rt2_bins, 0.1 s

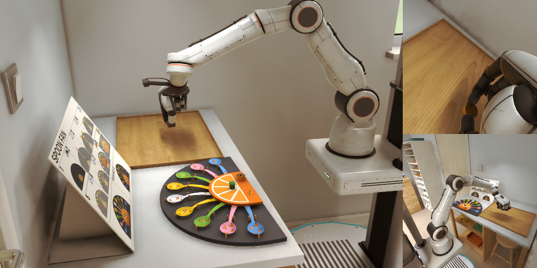R 699 -164 65, 2 -1 -100, 15 -99 1, 9, tips 24 45 155, 26 86 157, 9 64 88, -15 60 80, -31 59 72. Base. Camera 732 1252 627, -10 -91 -39, -99 12 -2

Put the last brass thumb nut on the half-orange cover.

0 120 146 128 129 129 129 255 128 128 128 128 128 128 128 128 128 128 128 128 128 128 128 128 128 128
